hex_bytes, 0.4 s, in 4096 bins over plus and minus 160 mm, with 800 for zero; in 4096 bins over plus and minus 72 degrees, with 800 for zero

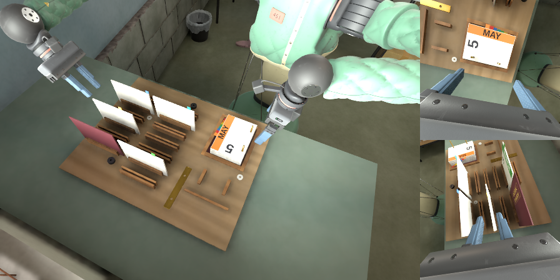R -334 520 497, 56 79 -25, -41 0 -91, 29. L 174 551 399, -22 97 10, 41 0 91, 110. Base. Camera 1530, 2 85 53, 100 -2 0

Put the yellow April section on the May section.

78C800892800800800BCD800800800800800800000800800800
